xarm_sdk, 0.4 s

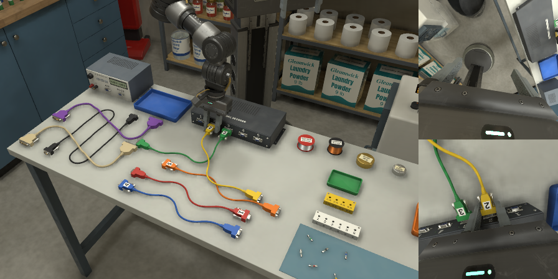R 582 -417 33, 5 -12 -99, -72 -69 5, 31. L 454 -71 335, 0 0 -100, 0 -100 0, 110. Camera 1543 -669 861, -72 18 -67, 27 96 -3
right.set_servo_cartesian([581.6, -417.2, 33.0, 177.3, -6.8, -45.8])
right.set_gripper_position(241)
left.set_servo_cartesian([453.8, -71.3, 334.9, -179.9, 0.2, 0.0])
left.set_gripper_position(850)

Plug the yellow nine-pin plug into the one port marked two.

right.set_servo_cartesian([579.4, -414.7, 31.7, 177.1, -5.9, -45.5])
right.set_gripper_position(3)
left.set_servo_cartesian([451.7, -69.3, 335.8, -180.0, 0.0, 0.1])
